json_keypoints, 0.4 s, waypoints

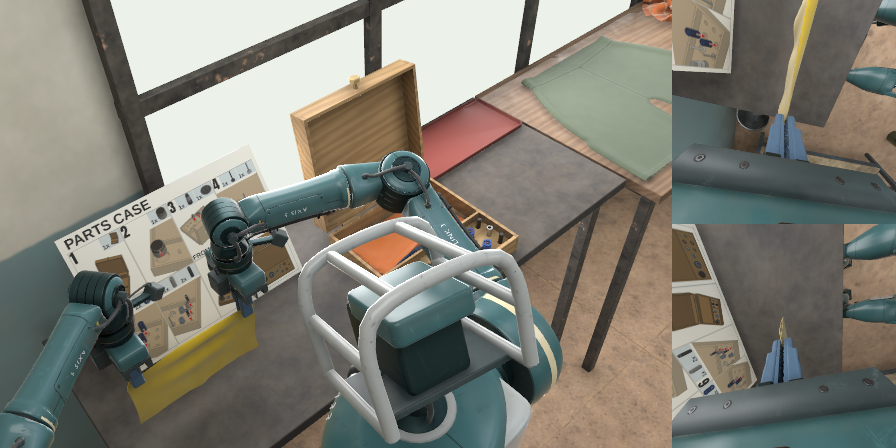R 435 6 977, 0 -1 -100, -100 -1 0, 3. L 436 222 981, 0 0 -100, -100 1 0, 3. Base. Camera -277 349 1907, 57 -45 -69, -65 -76 -5
{"right": {"points": [435.8, 6.9, 1096.6, 446.8, 6.4, 976.6, 423.9, 6.2, 976.6]}, "left": {"points": [436.0, 222.9, 1101.0, 424.2, 222.5, 981.0, 447.2, 222.3, 981.0]}, "base": [0.0, 0.0, 0.000]}

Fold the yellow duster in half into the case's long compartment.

{"right": {"points": [444.3, -49.5, 1100.3, 456.5, -50.4, 980.2, 431.0, -50.6, 980.3]}, "left": {"points": [443.7, 167.0, 1103.7, 430.7, 166.7, 983.7, 456.3, 166.4, 983.6]}, "base": [0.0, -0.2, 0.000]}
